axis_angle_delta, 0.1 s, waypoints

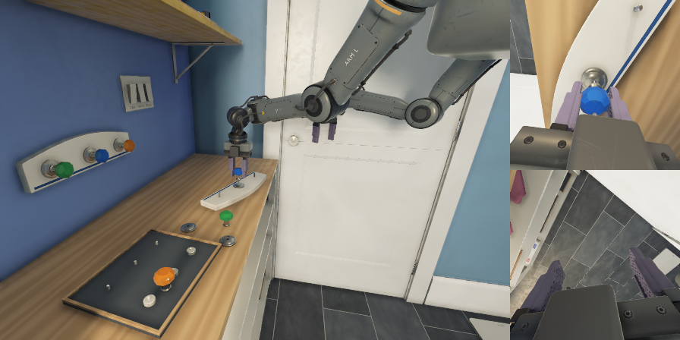R 543 -155 158, 0 0 -100, 0 -100 0, 94. L 561 280 72, 0 0 -100, 76 65 0, 36. Base. Camera -170 708 405, 77 -53 -35, -56 -83 2

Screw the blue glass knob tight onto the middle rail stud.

right position: 0.0 0.0 0.0
left position: 0.0 0.0 0.0; rotation: 0.03 0.01 1.00 15.5; gripper: 2.7
base: 0.0 0.0 0.0
